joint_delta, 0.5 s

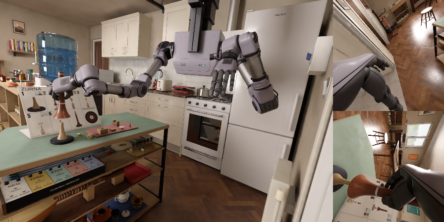R joints 35 8 63 -51 -77 9, 587 -507 237, -36 -70 -61, 88 -47 1, 20, tips 15 29 124, 22 63 125, 5 64 125, -12 60 121, -31 60 110. L joints 22 33 138 -144 115 -153, 404 224 341, 0 0 -100, -100 0 0, 96, tips 15 12 123, 26 -105 124, 5 -106 125, -16 -106 122, -40 -102 103. Torso joints 649. Base. Camera 1084 338 377, -88 -43 -20, -46 89 8

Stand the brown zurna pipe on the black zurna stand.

R498503479503523510485t502520494i499488496m500495498r500498500l501500500 B500500500
